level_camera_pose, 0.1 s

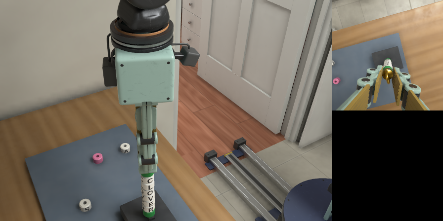R -34 463 460, 0 100 0, 12 0 -99, 23. Base. Camera 1526, 0 61 79, 100 0 0
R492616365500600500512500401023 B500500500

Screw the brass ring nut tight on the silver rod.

R492616365500600500476500403001
